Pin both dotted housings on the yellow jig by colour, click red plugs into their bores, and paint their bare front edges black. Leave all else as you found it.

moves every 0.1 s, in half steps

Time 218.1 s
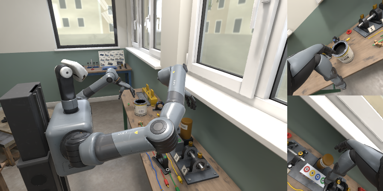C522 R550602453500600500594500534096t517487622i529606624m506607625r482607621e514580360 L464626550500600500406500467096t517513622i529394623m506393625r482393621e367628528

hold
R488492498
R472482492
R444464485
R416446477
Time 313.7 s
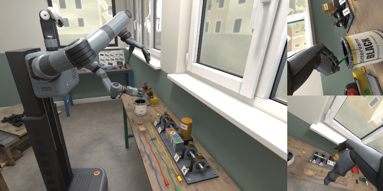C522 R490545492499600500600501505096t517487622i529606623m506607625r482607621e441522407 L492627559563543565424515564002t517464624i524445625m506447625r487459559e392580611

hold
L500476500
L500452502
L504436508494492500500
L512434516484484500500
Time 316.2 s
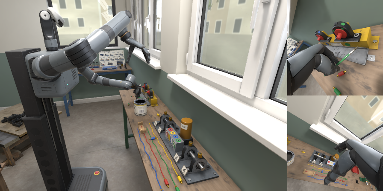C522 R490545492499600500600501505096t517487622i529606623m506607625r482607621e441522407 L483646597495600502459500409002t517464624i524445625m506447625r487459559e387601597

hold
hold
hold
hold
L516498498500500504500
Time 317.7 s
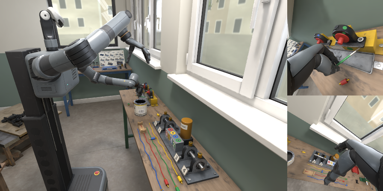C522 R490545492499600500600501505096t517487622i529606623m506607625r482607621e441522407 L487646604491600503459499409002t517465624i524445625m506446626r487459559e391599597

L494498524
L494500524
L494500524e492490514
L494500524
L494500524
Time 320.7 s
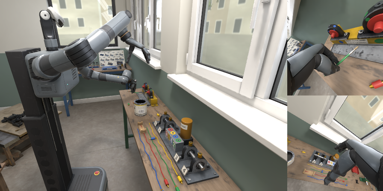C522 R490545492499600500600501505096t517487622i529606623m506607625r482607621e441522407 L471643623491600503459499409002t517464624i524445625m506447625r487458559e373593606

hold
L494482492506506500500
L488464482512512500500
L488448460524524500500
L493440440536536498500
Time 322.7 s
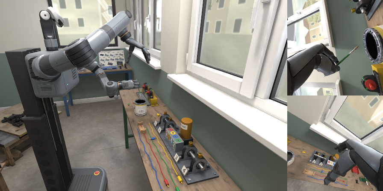C522 R490545492499600500600501505096t517487622i529606623m506607625r482607621e441522407 L486608560565523573425536555002t517464624i524445625m506447625r487458559e391580611

L506512488508510500500t500493498m500503498
L502508494
L502504498500502500500
hold
hold
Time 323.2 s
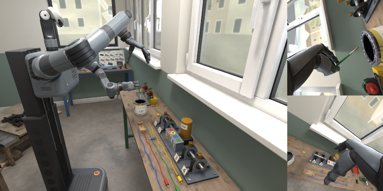C522 R490545492499600500600501505096t517487622i529606623m506607625r482607621e441522407 L487609558567522571427535558002t517464624i524445625m506446625r487458559e391581611

hold
hold
L496528500498498498500
L496556498
L496564498498498498500
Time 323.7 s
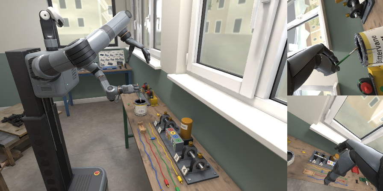C522 R490545492499600500600501505096t517487622i529606623m506607625r482607621e441522407 L487617558566522572426537557002t517464624i524445625m506446625r487458559e391584609

L498558500e504520486
L500546500
L500534500
L498520500
hold
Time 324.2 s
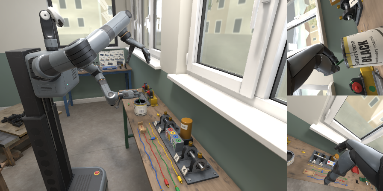C522 R490545492499600500600501505096t517487622i529606623m506607625r482607621e441522407 L486626558566522572426537557002t517464624i524445625m506446625r487458559e391588606

hold
hold
hold
L500496500
L500476500
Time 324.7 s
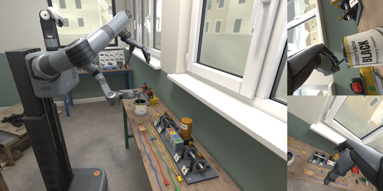C522 R490545492499600500600501505096t517487622i529606623m506607625r482607621e441522407 L486626558566522572426537557002t517464624i524445625m506446625r487458559e391588606

L500454500
L500426506494496500500
L498412516488488500500
L492444542474472500500e492488510
L485488568458458500500e486504502
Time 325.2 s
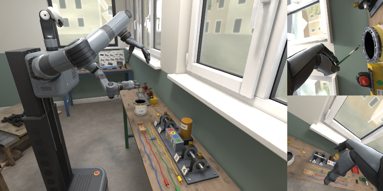C522 R490545492499600500600501505096t517487622i529606623m506607625r482607621e441522407 L485610565555534576419545539002t517464624i524445625m506446625r487458559e390583610

L483514582454454499500
L483524590454454499500
L481530596454454499500
L481534598454456499500e466498508
L481538598456456500500e468496508
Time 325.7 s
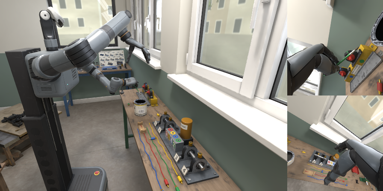C522 R490545492499600500600501505096t517487622i529606623m506607625r482607621e441522407 L479618590523567570415549481002t517464624i524445625m506446625r487458559e381584611

L481542600456454502500e468498506
L483544600456456502500e470500504
L483544602456456500500e470500504
L485544600458456500500e476504500
L485546602458456500500e482506498
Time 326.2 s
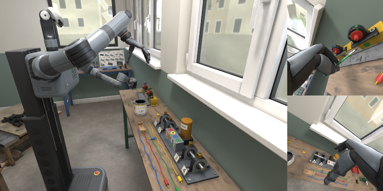C522 R490545492499600500600501505096t517487622i529606623m506607625r482607621e441522407 L473631617499591541434530431002t517464624i524445625m506446625r487458559e373584612

L487550600456458500500e490510494
L489552594456458502500e500512492
L495546578462462502500
L501538558472472500500
L506526536484484500500
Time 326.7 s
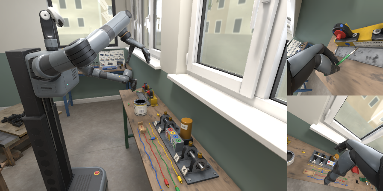C522 R490545492499600500600501505096t517487622i529606623m506607625r482607621e441522407 L471644637491599505461501408002t517464624i524445625m506446625r487458559e374587610

L506516518492492500500
L504508508498496500500
L502504502
hold
hold
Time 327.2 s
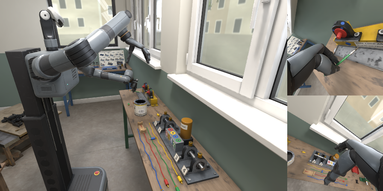C522 R490545492499600500600501505096t517487622i529606623m506607625r482607621e441522407 L472646638491600503463499407002t517464624i524445625m506446625r487458559e376588609

hold
hold
hold
L516496502500504496500
L530494502498506494500
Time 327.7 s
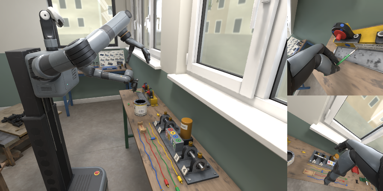C522 R490545492499600500600501505096t517487622i529606623m506607625r482607621e441522407 L475645638493600503462500408002t517464624i524445625m506446625r487458559e377588609

L526496504498504496500
L518500506
L508500510
L500500516
L496498518
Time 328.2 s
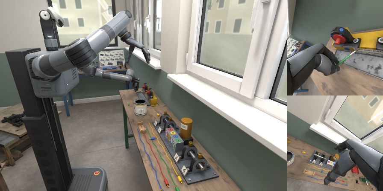C522 R490545492499600500600501505096t517487622i529606623m506607625r482607621e441522407 L478645641494600502461499408002t517464624i524445625m506446625r487458559e380588609

L496500518
L496500522
L494500522
L494500522
L494500522
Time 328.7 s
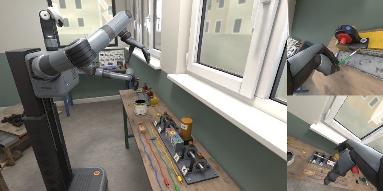C522 R490545492499600500600501505096t517487622i529606623m506607625r482607621e441522407 L476645647494600502460499408002t517464624i524445625m506446625r487458559e379587610

L494500524
L494500524
L494498524e498488508
L494498524
L494500524
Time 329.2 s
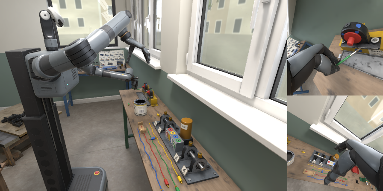C522 R490545492499600500600501505096t517487622i529606623m506607625r482607621e441522407 L474645654494600502460499408002t517464624i524445625m506446625r487458559e379585611

L494500524
L494500524
L496500522
L496498524
L494498524
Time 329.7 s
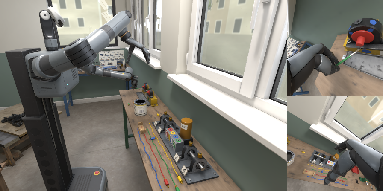C522 R490545492499600500600501505096t517487622i529606623m506607625r482607621e441522407 L473645661494600502461499408002t517464624i524445625m506446625r487458559e379584612

L494500522
L494500524
L494498524
L494500524
L494500522
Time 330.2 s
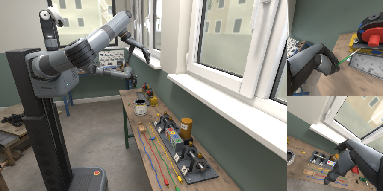C522 R490545492499600500600501505096t517487622i529606623m506607625r482607621e441522407 L471646667494600502460499408002t517464624i524445625m506446625r487458559e379583612

L496500522t502492498
L496498524
L494498522
L488498516
L480498506
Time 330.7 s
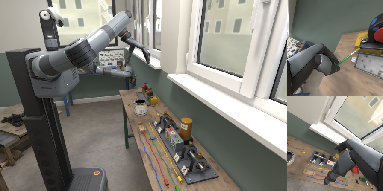C522 R490545492499600500600501505096t517487622i529606623m506607625r482607621e441522407 L469645672494600502461499408002t517464624i524445625m506446625r487458559e379582613

L474494490
L470490476
L470488470e454486509
L470490470
L480494478500500500500
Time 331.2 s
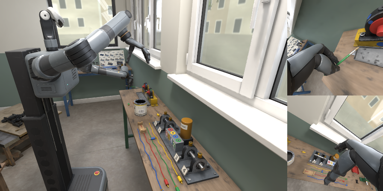C522 R490545492499600500600501505096t517487622i529606623m506607625r482607621e441522407 L461643666494600502461500408002t517464624i524445625m506446625r487458559e369580615

L488498488
hold
hold
hold
hold
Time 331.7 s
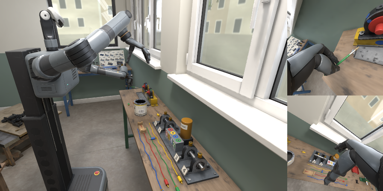C522 R490545492499600500600501505096t517487622i529606623m506607625r482607621e441522407 L460643665494600502461500408002t517464624i524445625m506446625r487458559e367580615

L494484486500504500500
L490466466500508500500
L493456432500516500500
L501454400498522500500
L509458382498522500500e476482504
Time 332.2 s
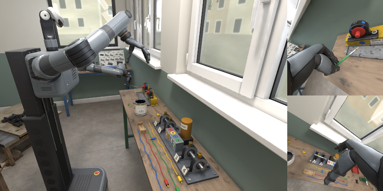C522 R490545492499600500600501505096t517487622i529606623m506607625r482607621e441522407 L460633647495600503449500414002t517464624i524445625m506446625r487458559e359576615

L517464378498522500500e490488504
L521472376498522500500e504498502
L521476376498520500500e514504500
L523480374498520500500e526506500
L523482372498522500500
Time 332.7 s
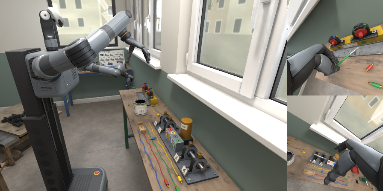C522 R490545492499600500600501505096t517487622i529606623m506607625r482607621e441522407 L466626613496600503433500426002t517464624i524445625m506446625r487458559e361575616

L525484374498522500500
L527488376498520500500
L527490376498520500500
L527492376498520500500
L525494374498520500500
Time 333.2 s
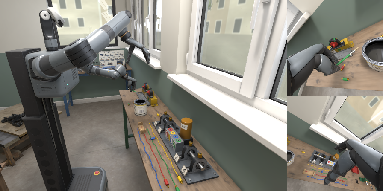C522 R490545492499600500600501505096t517487622i529606623m506607625r482607621e441522407 L473623579497600503420499441002t517464624i524445625m506446625r487458559e376583613

L527496374498520500500e574534467
L527500374496520500500e578532459
L527502374496520500500e577534451
L529506376498520500500e575532443
L529510374498520498500e573528435
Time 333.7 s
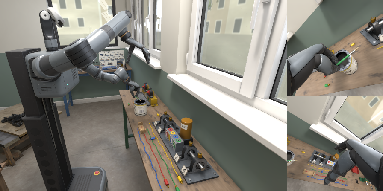C522 R490545492499600500600501505096t517487622i529606623m506607625r482607621e441522407 L482623544497600503410499457002t517464624i524445625m506446625r487458559e398592600

L527516376498520498500e567522433
L527520378498520500500e561518431
L529528378498520500500t500493498m500503499e555516427
L527538382498520498500e547512429
L527552388496522498500e537510432
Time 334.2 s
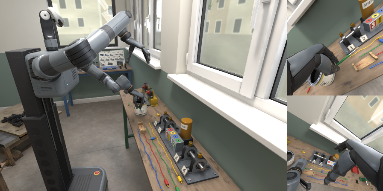C522 R490545492499600500600501505096t517487622i529606623m506607625r482607621e441522407 L490632510499600503403499475002t517464624i524445625m506446626r487458559e415597580

L523564400496520500500e527510436
L517570428498514498500e513510452
L510568458498508498500
L504554482
L502534498498502500500
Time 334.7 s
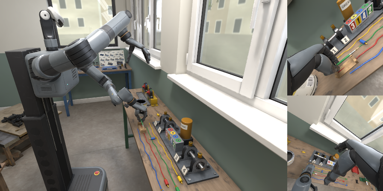C522 R490545492499600500600501505096t517487622i529606623m506607625r482607621e441522407 L493648496499600502401499485002t517464624i524445625m506446626r487458559e419600568

L500518502
hold
L500502502
hold
hold
